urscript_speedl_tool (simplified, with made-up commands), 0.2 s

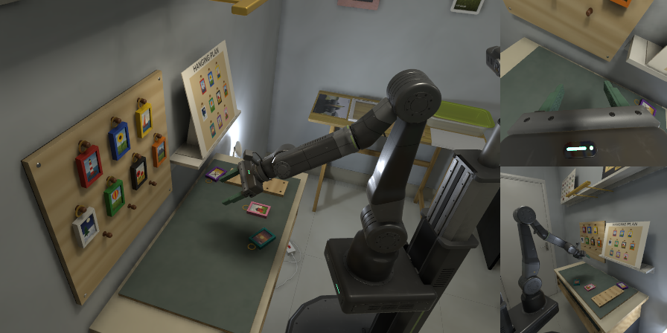R -37 730 868, -80 60 3, -17 -27 95, 77. Base. Camera 953, 3 59 81, 100 -6 0

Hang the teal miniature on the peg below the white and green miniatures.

speedl(in_tool([-0.146, -0.064, -0.016, 0.34, -0.52, -0.35]), a=5)
rq_move(77)
set_base([0.000, 0.000, 0.00])
